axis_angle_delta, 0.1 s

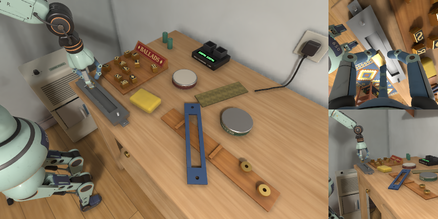R 355 -60 1066, 9 2 -100, 65 -76 4, 34, tips 0 -28 147, 17 10 144, -25 14 147. Base. Camera 270 -696 1577, 36 52 -78, 82 -57 0

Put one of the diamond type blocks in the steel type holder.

position: 0.7 -2.7 0.5; rotation: 0.33 -0.93 0.18 5.5; gripper: 2.0; thumb: 0.0 0.7 -0.2; index: 0.0 0.0 -0.1; middle: 0.6 -0.8 -0.3
